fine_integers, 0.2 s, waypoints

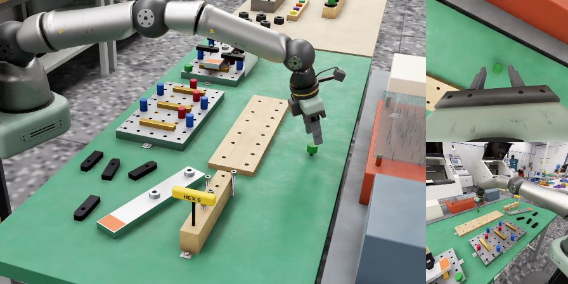R 417 -689 884, 23 -18 -96, -64 -77 -1, 49. Base. Camera -694 -1235 1547, 68 53 -50, 63 -78 3
41725,-68934,88366,28352,-10273,4269,4879,0,0,0

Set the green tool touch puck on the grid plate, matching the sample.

41755,-68818,88166,28340,-10263,4284,4879,-18,-1,-1
